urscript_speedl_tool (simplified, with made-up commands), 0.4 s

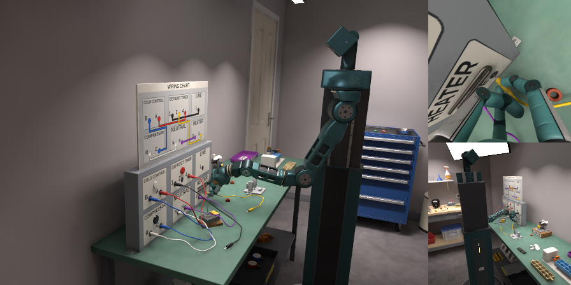R -5 598 1574, -50 82 28, 81 55 -18, 20, tips 0 29 106, 9 5 149, -12 7 152. Base. Camera 1504, 1 21 98, 100 -3 0

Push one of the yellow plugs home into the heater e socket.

speedl(in_tool([0.000, 0.000, 0.000, 0.00, 0.00, 0.00]), a=5)
rq_move(229)
set_thumb([0.000, 0.000, 0.000])
set_index([0.000, 0.000, 0.000])
set_middle([0.000, 0.000, 0.000])
set_base([0.000, 0.000, 0.000])
